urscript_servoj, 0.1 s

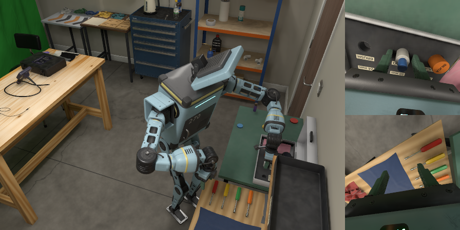R joints 103 56 -96 121 85 -83 53, 392 -245 978, 1 0 -100, -21 98 0, 70. L joints 91 38 -97 92 78 -75 84, 491 204 869, 1 0 -100, -46 89 0, 48. Torso joints 490. Base. Camera 959 -985 2192, -58 51 -63, 66 75 0
servoj([1.7896, 0.9787, -1.6827, 2.1179, 1.4807, -1.4572, 0.9287]) # right
rq_move(94) # right
servoj([1.5800, 0.6585, -1.6899, 1.5980, 1.3610, -1.3103, 1.4602]) # left
rq_move(144) # left
set_torso([0.490])
set_base([0.000, 0.000, 0.0000])

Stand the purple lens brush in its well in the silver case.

servoj([1.7895, 0.9792, -1.6827, 2.1187, 1.4806, -1.4571, 0.9289]) # right
servoj([1.5997, 0.6681, -1.6776, 1.6192, 1.3749, -1.3358, 1.4653]) # left
set_base([0.000, 0.000, -0.0002])
